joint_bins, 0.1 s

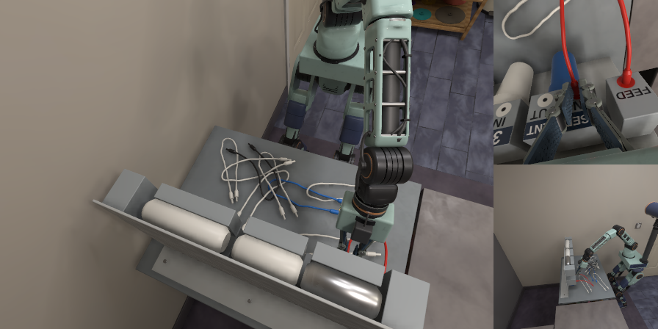R joints -23 41 -3 80 -11 34 26, 690 218 218, 44 3 -90, -5 100 1, 12. Torso joints 356. Base. Camera 857 149 948, -38 -30 -87, -41 90 -14

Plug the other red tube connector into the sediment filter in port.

127 126 127 132 128 126 129 0 128 128 128 128
